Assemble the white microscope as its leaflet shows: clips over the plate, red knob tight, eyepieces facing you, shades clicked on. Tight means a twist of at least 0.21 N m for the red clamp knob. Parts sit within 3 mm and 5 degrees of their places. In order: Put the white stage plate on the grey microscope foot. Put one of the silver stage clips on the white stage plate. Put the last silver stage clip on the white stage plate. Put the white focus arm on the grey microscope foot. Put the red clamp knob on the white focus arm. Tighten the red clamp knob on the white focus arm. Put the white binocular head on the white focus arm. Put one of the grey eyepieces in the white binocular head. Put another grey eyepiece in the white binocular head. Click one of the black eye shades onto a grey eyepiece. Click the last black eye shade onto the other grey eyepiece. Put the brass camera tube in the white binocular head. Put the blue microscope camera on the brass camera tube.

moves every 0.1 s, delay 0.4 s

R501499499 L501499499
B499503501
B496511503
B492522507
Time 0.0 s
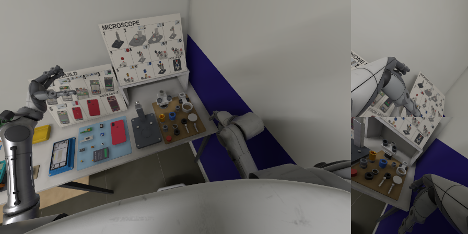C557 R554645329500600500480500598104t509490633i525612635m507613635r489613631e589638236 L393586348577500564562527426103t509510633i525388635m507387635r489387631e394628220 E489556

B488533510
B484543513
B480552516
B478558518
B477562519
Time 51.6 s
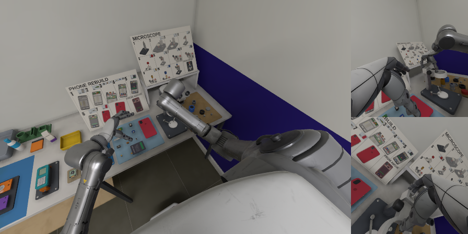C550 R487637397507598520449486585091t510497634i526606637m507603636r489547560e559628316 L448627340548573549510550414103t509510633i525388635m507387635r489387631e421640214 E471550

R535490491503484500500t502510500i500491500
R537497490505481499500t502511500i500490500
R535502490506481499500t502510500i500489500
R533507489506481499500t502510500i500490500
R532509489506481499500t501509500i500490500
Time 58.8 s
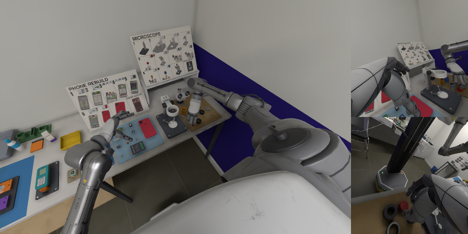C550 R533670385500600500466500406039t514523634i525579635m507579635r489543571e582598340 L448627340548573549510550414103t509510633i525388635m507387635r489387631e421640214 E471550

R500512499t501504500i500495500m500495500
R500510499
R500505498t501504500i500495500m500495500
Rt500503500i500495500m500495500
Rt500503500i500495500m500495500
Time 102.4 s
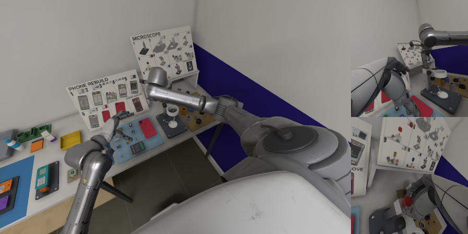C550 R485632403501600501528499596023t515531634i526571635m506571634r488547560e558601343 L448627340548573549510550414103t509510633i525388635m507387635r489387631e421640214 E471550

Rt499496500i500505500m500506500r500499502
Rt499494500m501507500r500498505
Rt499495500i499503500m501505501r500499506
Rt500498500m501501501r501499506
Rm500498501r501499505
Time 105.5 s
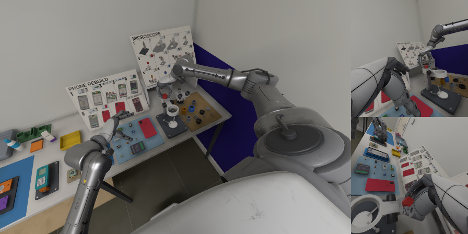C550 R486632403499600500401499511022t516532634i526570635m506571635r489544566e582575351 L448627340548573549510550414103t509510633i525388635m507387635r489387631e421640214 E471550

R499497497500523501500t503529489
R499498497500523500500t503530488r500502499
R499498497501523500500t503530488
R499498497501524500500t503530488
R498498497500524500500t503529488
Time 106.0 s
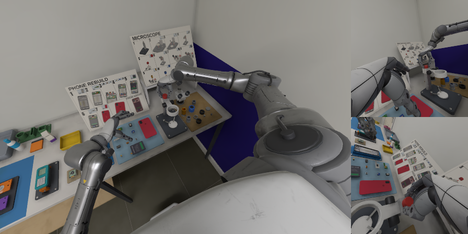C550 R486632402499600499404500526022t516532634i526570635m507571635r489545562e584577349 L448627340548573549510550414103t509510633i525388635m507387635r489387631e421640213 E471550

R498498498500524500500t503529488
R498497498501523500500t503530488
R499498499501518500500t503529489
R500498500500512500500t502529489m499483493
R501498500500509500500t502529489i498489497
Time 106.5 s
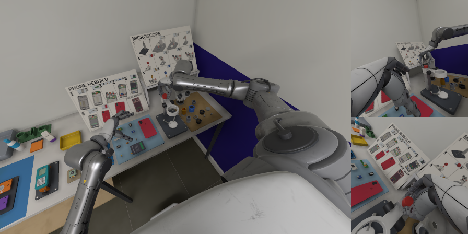C550 R486632403499600500423499564022t516532634i527570635m507571635r489547560e585583346 L448627340548573549510550414103t509510633i525388635m507387635r489387631e421640214 E471550

R501498500500508500500t502529489
R501498500500508500500t503529489
R501498500500510500500t503529488
R502498500501515499500t503529488i497491496m498482492
R502498500501520499500t503529488
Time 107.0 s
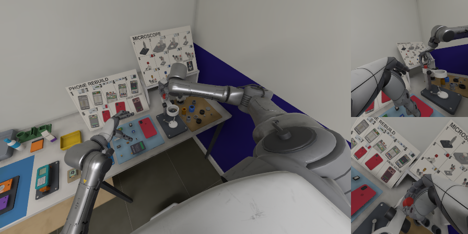C550 R485632403499600500443499582021t516533633i526567634m507572636r489547560e582589345 L448627340548573549510550414103t509510633i525388635m507387635r489387631e421640214 E471550

R502498500500523499500t503529489
R501499499500497500500t503529489i498492497
Rt502527490m499479491
Rt502528489i499493498m500478491
Rt502527489
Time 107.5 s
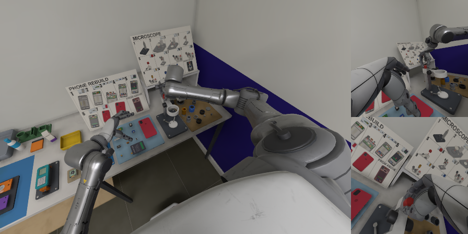C550 R485632402499600501461499592020t516533633i526566634m507573636r489547560e579592345 L449627340548573549510550414103t509510633i525388635m507387635r489387631e421640214 E471550

Rt502526489m499477490
Rt501522492i499494498m499481492
Rt500508498i500498500m500493498
R505498501t500499500i500501500m501500500
Rm501501500
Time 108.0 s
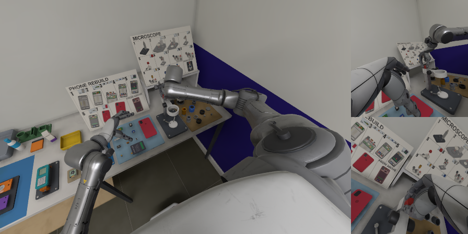C550 R484632402498600501459499591017t516536633i525564634m507573636r489547560e578592345 L449627340548573549510551414103t509510633i525388635m507387635r489387631e421640214 E471550

Ri500501500
Rt500500499i500501500m500500499
Rt500499500i500502500m500502500
Rt499494500i499508500m499505499r500499503
Rt498490500i499511500m499507499r500499505
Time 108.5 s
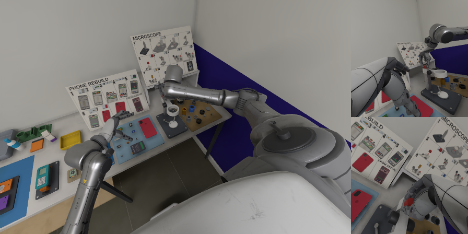C550 R485632402498600501459499591021t516533633i525566634m507575636r489547560e579592345 L449627340548573549510551414103t509510633i525388635m507387635r489387631e421640214 E471550

Rt498490501i499512501m500503500r500499506
Rt499495501m500499500r500499506
Rt500499501i501501501m500497500r500498505
Rr500498504
R498498498t500501500m500499500
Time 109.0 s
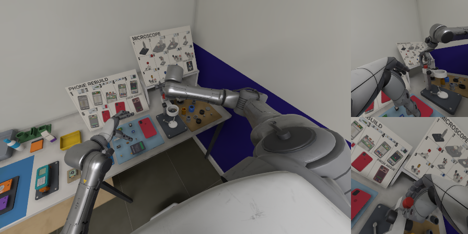C550 R485632402499600501459499591038t514525633i525576634m506582635r489546564e579592345 L448627340548573549510550414103t509510633i525388635m507387635r489387631e421640214 E471550

R497498498i500499500
Rr500500501
hold
hold
R500494498
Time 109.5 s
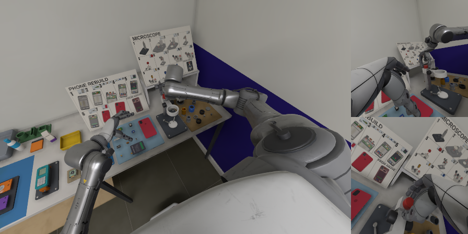C550 R485632402499600501458499591041t514522634i526579636m507579635r489544571e578592345 L448627340548573549510550414103t509510633i525388635m507387635r489387631e421640214 E471550

R500489499t500499500i500502500m500502500
R501481500t499495500i500505500m500505500
R503477502501500500500t499492500i500508500m500508500
R511480510503500501500t498489500i500510500m500510500
R520487520507500503500t498489500i500511500m500511500
R527498527512499504500t498489500i500511500m500511500e524499491
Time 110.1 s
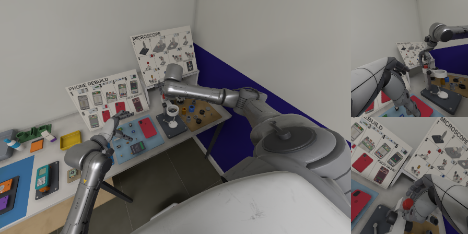C550 R484630402499600501458499591041t514522634i526579636m507579635r489544571e578591345 L448627340548573549510550414103t509510633i525388635m507387635r489387631e421640214 E471550

R530507530515498506500t498489500i500511500m500511500
R530514531515497506500t498489500i500511500m500511500
R530519531513497505500t498489500i500511500m500511500
R528523530508497503500t498490499i500509500m500511500
R526526529504497502500t499493499m500508500
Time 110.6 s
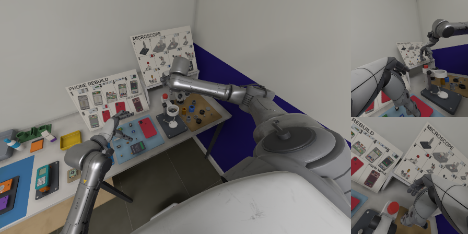C550 R492623411495599510458489590070t512508634i526594636m507594635r489544571e585588345 L448627340548573549510550414103t509510633i525388635m507387635r489387631e421640214 E471550

R523529527502497501500i500503499
R520530523501497501500
R514527515501498501500
R508521508501499501500
R502514503i500501500
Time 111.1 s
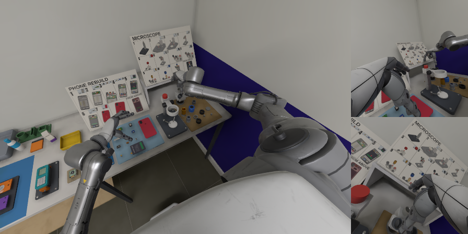C550 R505633428487596526455471584103t509492634i526611635m507611636r489544571e593592338 L448627340547573549510550414103t509510633i525388635m507387635r489387631e420640214 E471550

R500507501501500501500
hold
hold
hold
hold
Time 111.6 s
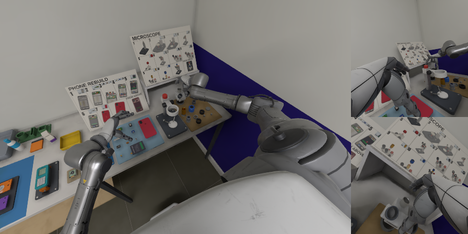C550 R512646436485595526452470583104t509490633i526612635m507613636r489544571e591595337 L448627340547573549510550414103t509510633i525388635m507387635r489387631e420640214 E471550

hold
hold
R500499499
hold
hold
R500498498
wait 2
R500499499
R499502499499500498500
R499506499497500497500
R498510500494500497500e491490511
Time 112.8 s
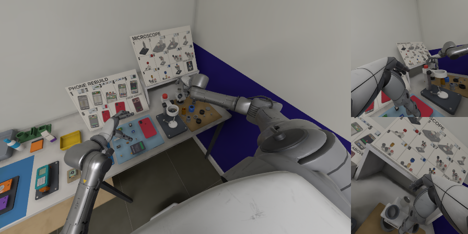C550 R512647436484595527453469582104t509490633i526613635m507613636r489544571e591596337 L448627340548573549510550414103t509510633i525388635m507387635r489387631e420640214 E471550

R498512500493500496500e488489513
R498513501493500495500e486490513
R498514500493501495500t501504501i500497501m500498500
R498514501493501496500t501507501i500494501m500495500
R498513501493500496500
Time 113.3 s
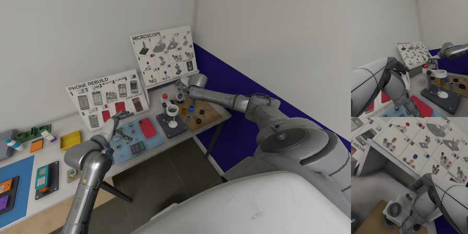C550 R512650436487597523452474584104t509490633i526613635m507613636r489544571e589594339 L448627340547573549510550414103t509510633i525388635m507387635r489387631e420640214 E471550

R499511500493500496500t501504500i500496500m500496500
R499508500495500497500t500503500i500497500m500496500
Rt500503500i500497500m500496500
R499500498499500499500t501503500i500497500m500496500
Rt501503500i500497500m500496500
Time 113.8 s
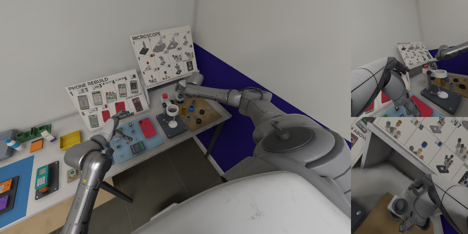C550 R511658437496600509451490586094t510497634i526606636m507608636r489544571e582591344 L448627340547573549510550414103t509510633i525388635m507387635r489387631e421640214 E471550

Rt501503500i500502500m500495500
Rt500499500i500501500m500500499
Rt500514501i499493501m500493500r500500498
Rt501530499i499484501m500485499r500500497
R500498499t502542495i499479501m500479498r500500497
Rt502539495m500479498r500500497
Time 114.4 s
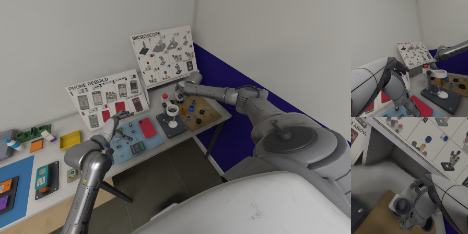C550 R511660437498600505451495587086t511502634i526604636m507602636r489544571e579590346 L448627340548573549510550414103t509510633i525388635m507387635r489387631e421640214 E471550

Rt502538494i498477500m499477497r500500497
Rt501536495m499476497r500500497
Rt501536495r500500497
Rt501536495r500501497
Rt501536495i499477500r500501497
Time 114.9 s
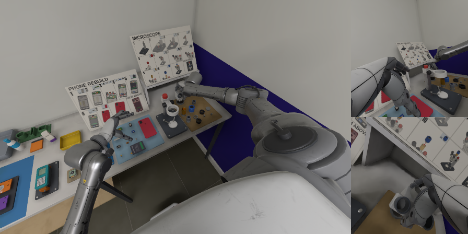C550 R511660437498600505451494587078t512508634i526602636m507602635r489544567e579590346 L448627340548573549510550414103t509510633i525388635m507387635r489387631e421640214 E471550

Rt501536495r500501497
Rt500536495r500501498
Rt500536495r500501498
R500497497t500536495r500501499
Rt500536495
Rt500536495
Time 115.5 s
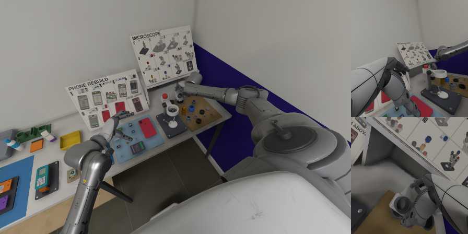C550 R511660437498600505451494587077t512508634i526602636m507602635r489545563e579590345 L448627340548573549510550414103t509510633i525388635m507387635r489387631e421640214 E471550

Rt500536495
Rt500536495
R499494498t500536495
R499490498t500536495
R500485498t500536495
R500479497t499536495
R501472492501500500500t499536495
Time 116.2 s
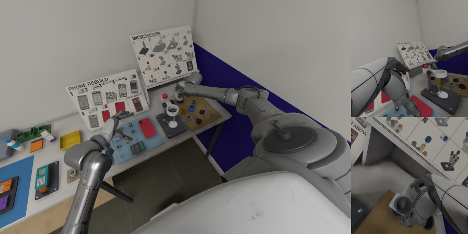C550 R511660437498600505451494587077t512508634i526602636m507602635r489546560e580590345 L448627340548573549510550414103t509510633i525388635m507387635r489387631e421640214 E471550

R503463485502500500500t499536495
R505459477505500501500t499536495
R506458471509500503500t499536495
R505458466512499504500t499536495
R504458464513499504500t499536495e534499479
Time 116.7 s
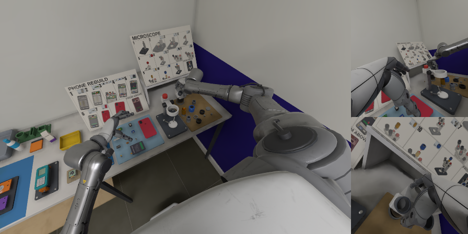C550 R512652435498600506451494587077t512508634i526602636m507602635r489546560e583587345 L448627340548573549510550414103t509510633i525388635m507387635r489387631e421640213 E471550

R502459463513500504500t499536495e529499480
R500461462510500503500t499536495e524497483
R498462462506500502500t499536495e519491489
R495464461t499537495i499478500e514486495
R492466461497499499500t499537495e508480502
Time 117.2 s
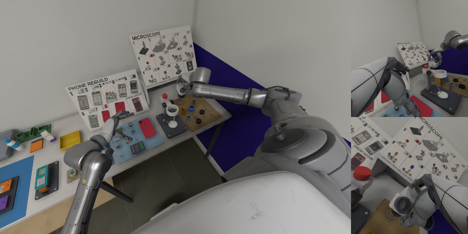C550 R514632421492597524451475584077t512508634i526601636m507601635r489546560e601584337 L448627340548573549510550414103t509510633i525388635m507387635r489387631e420640214 E471550

R489468460492499498500t499537495e503476508
R485472459489500497500t499537495e496476514
R481478458487500496500t499537495e489481517
R477485459487500496500t498537495e483490518
R474495461489499497500t498537495e476502517
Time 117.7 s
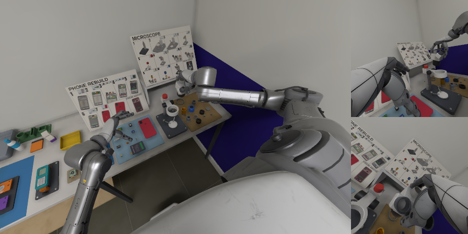C550 R512616403490595529452470582077t512507634i527601636m507601635r489546560e611580331 L448627340548573549510550414103t509510633i525388635m507387635r489387631e420640214 E471550

R476504469492499498500t498537495e477510513
R481511479t498537495e482515507
R489511488t498537495m499477497e489512503
R495507494t498537495
R498501497t498537495
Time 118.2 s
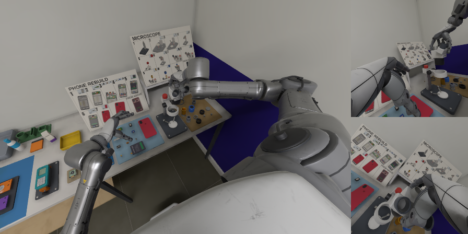C550 R502610382496599510451489586077t512508634i527601636m507601635r489546560e606574339 L448627340548573549510550414103t509510633i525388635m507387635r489387631e420640214 E471550

Rt498537495
Rt498537495
R500496498t498537495
Rt498537495
Rt498537495
